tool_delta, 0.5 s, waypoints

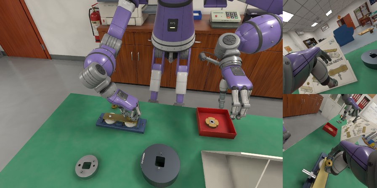R -69 468 416, 0 100 0, 97 0 -23, 19, tips 16 29 124, 24 63 125, 5 62 126, -10 43 55. L 259 362 333, -7 91 -41, -2 41 91, 66, tips 15 -6 124, 24 -87 126, 6 -87 125, -10 -40 66. Base. Camera 534, -3 65 76, 100 5 0

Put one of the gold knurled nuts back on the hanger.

R500500503500500518485t501516495i499494498m500490496r500500500 L500500500500500500499t500500500i500500500m500501500r500500499 B500500500
